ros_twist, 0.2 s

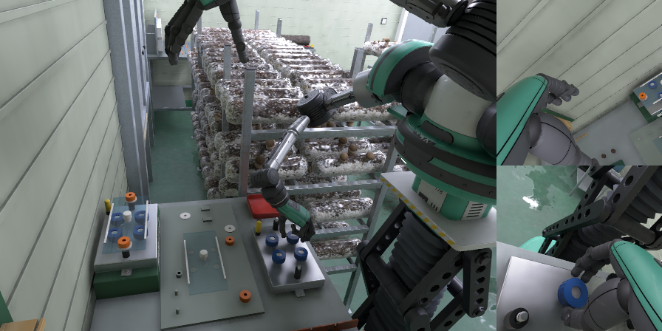R 258 -192 58, 0 1 -100, -94 35 0, 41, tips 15 19 125, 24 74 125, 6 75 125, -10 40 66, -21 39 59. L 533 -50 606, 0 0 -100, -100 0 0, 96, tips 15 12 123, 21 -106 124, 4 -106 125, -13 -107 122, -28 -104 102. Base. Camera 603 526 720, -22 -85 -48, -97 22 6

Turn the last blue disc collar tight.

right_twist: {linear: {x: 0.001, y: 0.001, z: -0.006}, angular: {x: 0.00, y: 0.00, z: 0.00}}
right_gripper: {position: 0.041}
right_thumb: {thumb_x: 0.000, thumb_y: 0.000, thumb_z: 0.000}
right_index: {index_x: 0.000, index_y: 0.000, index_z: 0.000}
right_middle: {middle_x: 0.000, middle_y: 0.000, middle_z: 0.000}
right_ring: {ring_x: 0.000, ring_y: 0.000, ring_z: 0.000}
right_little: {little_x: 0.000, little_y: 0.000, little_z: 0.000}
left_twist: {linear: {x: 0.000, y: 0.000, z: 0.000}, angular: {x: 0.00, y: 0.00, z: 0.00}}
left_gripper: {position: 0.096}
left_thumb: {thumb_x: 0.000, thumb_y: 0.000, thumb_z: 0.000}
left_index: {index_x: 0.000, index_y: 0.000, index_z: 0.000}
left_middle: {middle_x: 0.000, middle_y: 0.000, middle_z: 0.000}
left_ring: {ring_x: 0.000, ring_y: 0.000, ring_z: 0.000}
left_little: {little_x: 0.000, little_y: 0.000, little_z: 0.000}
cmd_vel: {linear: {x: 0.000, y: 0.000}, angular: {z: 0.00}}
